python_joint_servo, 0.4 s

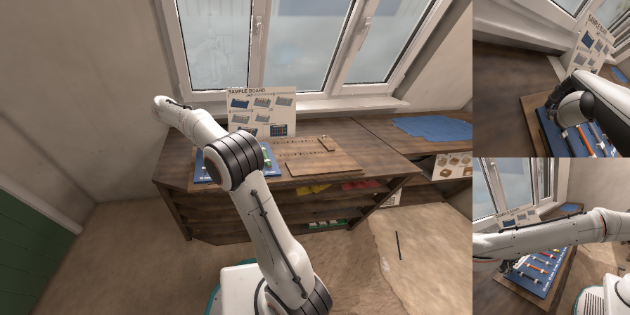R joints -32 34 67 -64 89 63, 712 258 60, 1 0 -100, 67 -74 0, 0, tips 19 63 175, 30 84 178, 6 79 175, -14 57 94, -31 56 84. Torso joints 284. Base. Head -7 42. Camera 25 148 577, 74 -9 -67, -12 -99 0
arm.servo_j([-0.560, 0.599, 1.169, -1.119, 1.553, 1.104])
arm.gripper.move(0.000)
arm.move_thumb(0.019, 0.063, 0.175)
arm.move_index(0.030, 0.084, 0.178)
arm.move_middle(0.006, 0.079, 0.175)
arm.move_ring(-0.014, 0.057, 0.094)
arm.move_little(-0.031, 0.056, 0.084)
torso.move(0.284)
base.move(0.000, 0.000, 0.000)
head.move(-0.122, 0.733)

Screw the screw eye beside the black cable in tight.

arm.servo_j([-0.567, 0.799, 0.843, -1.301, 2.006, 1.111])
arm.move_thumb(0.022, 0.076, 0.170)
arm.move_index(0.030, 0.085, 0.178)
arm.move_middle(0.006, 0.072, 0.172)
arm.move_little(-0.030, 0.056, 0.084)
head.move(-0.122, 0.732)
